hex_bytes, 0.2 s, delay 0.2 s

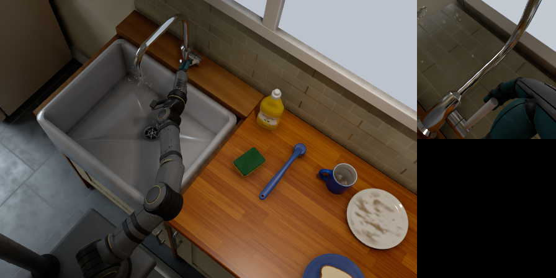R -45 1324 857, 22 65 72, 18 -76 63, 63, tips 13 2 105, 18 78 105, 3 79 105. Camera 2330, 2 91 41, 100 -3 0

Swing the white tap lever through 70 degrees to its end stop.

80C7A781981580180145D8008008008008008008027EF801
